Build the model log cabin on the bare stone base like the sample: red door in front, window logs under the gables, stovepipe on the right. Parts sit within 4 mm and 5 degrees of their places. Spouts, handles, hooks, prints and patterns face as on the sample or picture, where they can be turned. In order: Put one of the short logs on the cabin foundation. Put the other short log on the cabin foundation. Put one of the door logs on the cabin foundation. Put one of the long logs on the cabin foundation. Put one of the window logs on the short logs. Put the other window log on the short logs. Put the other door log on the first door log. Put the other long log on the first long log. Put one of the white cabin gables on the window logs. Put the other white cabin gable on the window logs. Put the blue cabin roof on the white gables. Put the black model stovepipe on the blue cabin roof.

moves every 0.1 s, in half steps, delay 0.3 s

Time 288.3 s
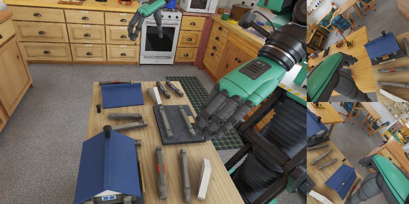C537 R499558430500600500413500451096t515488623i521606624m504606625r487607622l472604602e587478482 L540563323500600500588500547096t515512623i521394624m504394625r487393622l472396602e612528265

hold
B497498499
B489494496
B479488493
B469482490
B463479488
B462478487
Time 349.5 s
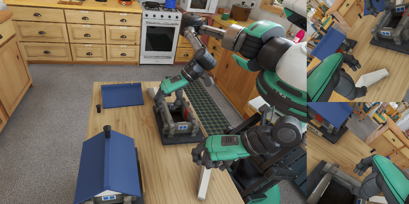C537 R522606393498600502402499481046t515516625i524577626m506577625r490541560l478540554e550555483 L551613332500600501595500468049t515485624i524421625m506421625r490460566l479461559e639573268

R470496600512484503500r500499503l500500502
R478512600512484503500
R484522597510484503500r500501501
R491528588508486503500r500501501e583520545
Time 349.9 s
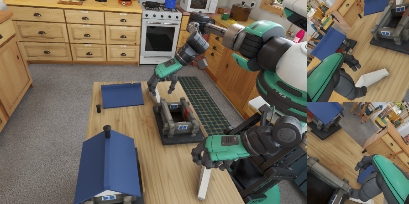C537 R515602412497600508404499471049t515514625i524579626m506579625r490539564l478539559e565557498 L551613332500600501595500468049t515485624i524421625m506421625r490460566l479461559e639573268

R496530572508488503500r500501501e568520532
R498532550506492502500r500500501e547516520
R497528532504496502500
R501518516502498500500
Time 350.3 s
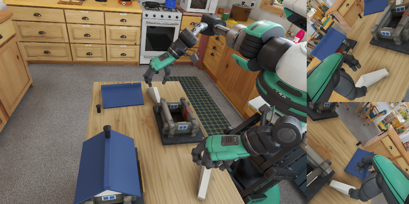C537 R513607429494599513407500462049t515514625i524579626m506579625r490540565l479539559e582561507 L552613332500600501595500468049t515485624i524421625m506421625r490460566l479461559e639574268

R501508506
hold
hold
R498506498t500503500i500497500m500497500
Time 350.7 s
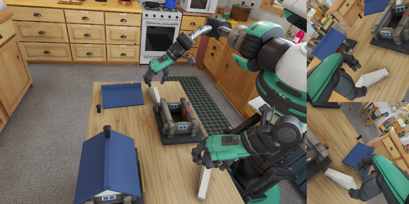C537 R512611435493599516409500459049t515514625i524579626m506579625r491540566l479539559e586562508 L552613332500600500595500468049t515485624i524421625m506421625r490460566l479461559e639573268

R498514498t500505500i500495500m500495500
R500524500t500505500i500495500m500495500
R500528500500500502500t500505500i500494500m500495500
R502528500t500505500i500494500m500495500
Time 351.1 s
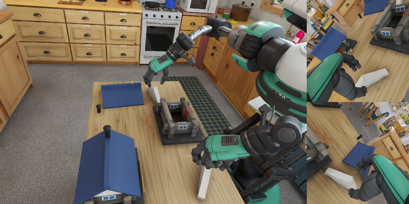C537 R512613434493599516409500459045t515516625i524576626m506576625r491540566l479539559e585562508 L552613332500600501595500468049t515485624i524421625m506421625r490460566l479461559e639573268

R502526500t500505500i500494500m500495500
R500522500t500505500i500494500m500495500
R500516500t500506500i500494500m500495500
R500508500t500506500i500494500m500495500
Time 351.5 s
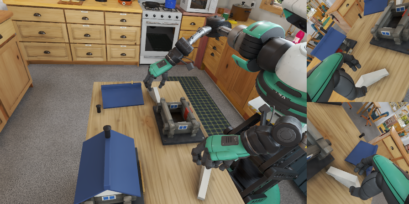C537 R512619434492598516409499459032t515522625i524569626m506570625r491540566l479539559e585562508 L551613332500600501595500468049t515485624i524421625m506421625r490460566l479461559e639573268

Rt500506500i500494500m500495500
Rt500506500i500494500m500495500
Rt500506500i500494500m500495500
Rt500501499i500499499m500495500
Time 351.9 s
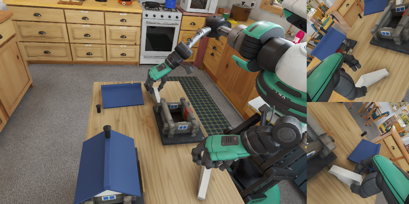C537 R512621434492598516409499459019t515529625i524562626m506564626r491540566l479539559e585562508 L551613332500600501595500468049t515485624i524421625m506421625r490460566l479461559e639573268

Rt500506498i499496499m500498499
R500498500t501512496i499494498m500497498r500501499l500500499
R500486500t502518495i499492498m500495497r500500497l501500497
R500472500t502518495i499491497m500494497
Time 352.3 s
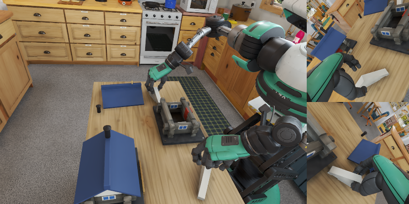C537 R512621434492598516409499459016t515529625i524560626m506560626r491540566l479539559e585562508 L551613332500600501595500468049t515485624i524421625m506421625r490460566l479461559e639573268

R502454496500494500500i498491497m500493497r500500497
R507442491500486500500t502516495r499500497l500500498
R511440483500476500500m499493497l500500498
R516446477500468500500r500500497l500500498
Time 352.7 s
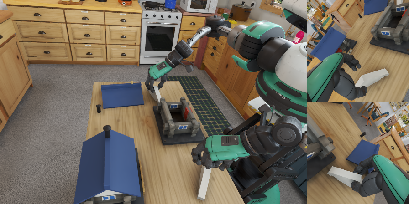C537 R512618434492598516409499459014t515531625i525560626m507561625r491540563l479539557e586561508 L551613332500600501595500468049t515485624i524421625m506421625r490460566l479461559e639573268

R516450473500464500500r500501497l500501498e500508502
R516454473500462498500
R516458473500462500500r500501498l500501498
R518464473500462500500
